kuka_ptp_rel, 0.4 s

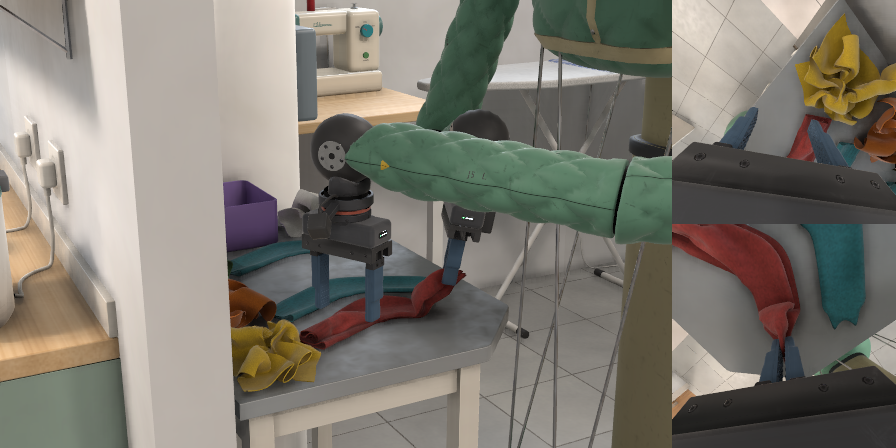R joints 15 13 -62 115 9 -110 91, 455 97 58, 16 -8 -98, -45 -89 0, 6. L joints 31 38 -51 106 47 -95 78, 671 193 85, 0 0 -100, 47 -88 0, 70. Torso joints 892. Base. Camera 1179 1256 560, -40 -87 -30, -90 43 -2

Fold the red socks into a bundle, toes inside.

R: PTP_REL {A1 -0.18, A2 -1.12, A3 8.49, A4 -2.21, A5 12.96, A6 -1.49, A7 -3.96}
R: GRIP(3.9)
L: PTP_REL {A1 -0.03, A2 0.02, A3 0.00, A4 0.00, A5 -0.01, A6 0.05, A7 -0.01}
